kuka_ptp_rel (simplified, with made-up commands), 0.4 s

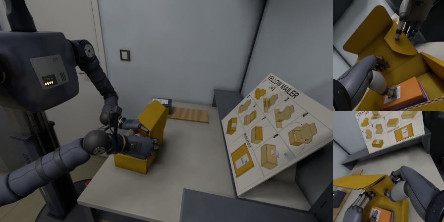R joints 22 27 -33 109 48 -50 65, 524 -7 166, -5 87 -50, 99 -2 -13, 12, tips 15 35 123, 21 62 125, 4 62 124, -12 61 122, -27 62 110. L joints 7 27 -57 117 -54 -67 77, 475 87 84, 66 3 -75, -75 -4 -66, 62, tips 16 -9 121, 21 -85 125, 4 -86 125, -13 -85 122, -27 -87 109. Torso joints 779. Base. Camera 702 -480 564, -21 86 -47, 97 26 4

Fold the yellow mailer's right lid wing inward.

R: PTP_REL {A1 -1.31, A2 3.54, A3 1.67, A4 1.33, A5 3.68, A6 0.84, A7 -1.69}
R: GRIP(43.7)
R: SET_thumb({thumb_x 0.3, thumb_y -19.0, thumb_z 0.6})
R: SET_index({index_x 0.1, index_y 8.5, index_z 0.1})
R: SET_middle({middle_x 0.0, middle_y 9.0, middle_z 0.2})
R: SET_ring({ring_x 0.1, ring_y 12.1, ring_z 0.5})
R: SET_little({little_x 0.0, little_y 10.6, little_z -0.4})
L: PTP_REL {A1 -0.01, A2 0.06, A3 0.03, A4 0.00, A5 0.03, A6 0.04, A7 0.06}
L: GRIP(73.5)
